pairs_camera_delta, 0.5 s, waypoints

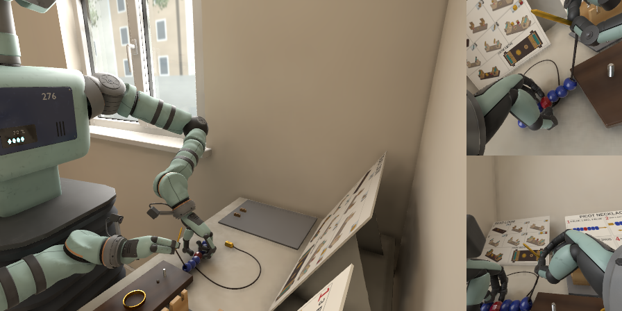R -120 203 568, 82 26 50, 57 -34 -75, 0, tips 15 31 90, 16 42 92, 5 38 52. L -91 266 669, -5 99 9, -95 -8 32, 14, tips 14 -20 90, 14 -58 91, 5 -36 63. Base. Camera 1242, 0 -96 -27

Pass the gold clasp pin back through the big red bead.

R: position x=+1 y=+0 z=+0 thumb thumb_x=+1 thumb_y=+10 thumb_z=-5 index index_x=+2 index_y=-9 index_z=-7 middle middle_x=+0 middle_y=+0 middle_z=+0 | L: position x=+0 y=+3 z=+2 rotation rx=+0.0 ry=-0.1 rz=+0.3 grip=-8 thumb thumb_x=+0 thumb_y=-5 thumb_z=+0 index index_x=+0 index_y=+6 index_z=+0 middle middle_x=+1 middle_y=+0 middle_z=+0
